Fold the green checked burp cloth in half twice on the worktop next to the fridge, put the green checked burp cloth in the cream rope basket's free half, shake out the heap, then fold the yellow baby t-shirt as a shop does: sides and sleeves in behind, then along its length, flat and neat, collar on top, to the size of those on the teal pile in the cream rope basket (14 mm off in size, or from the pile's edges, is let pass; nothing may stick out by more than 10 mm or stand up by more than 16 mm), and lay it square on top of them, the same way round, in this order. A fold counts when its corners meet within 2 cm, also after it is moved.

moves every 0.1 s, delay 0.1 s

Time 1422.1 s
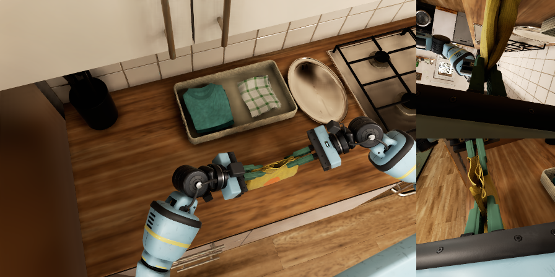C565 R553710327411536473471500596007e663716300 L537710322587541527471500596006e466710237

B542517499
R498502502 B549520499
B554521499
B558523500
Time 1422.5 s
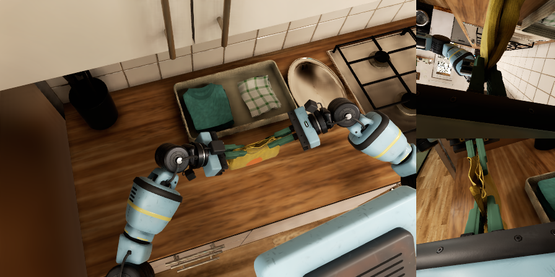C565 R540711343411537473472500596007e652716315 L524710339587541526471501596006e455710251

B559523500
B557522499
B552520499
B545518499
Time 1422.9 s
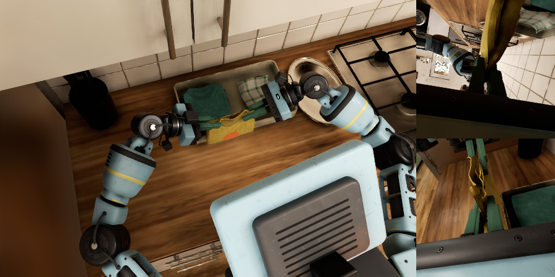C565 R525711363411537474472501596007e635716336 L509711358587541526471501596006e438710273

B536514500
B526510500
B515506500
hold
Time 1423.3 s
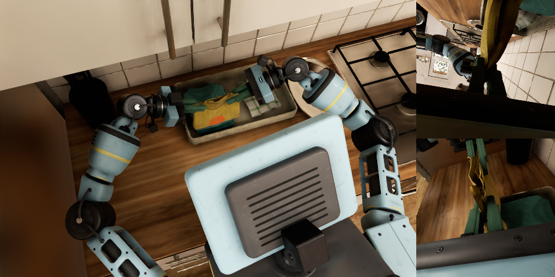C565 R514711377411537473472501596007e624716350 L498711373587541526471501596006e427710287

hold
hold
hold
hold
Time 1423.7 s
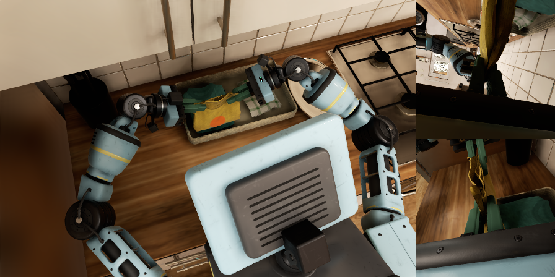C565 R514711377411536474472500596007e623716351 L498710373587541526471500596006e426710288

hold
hold
hold
hold
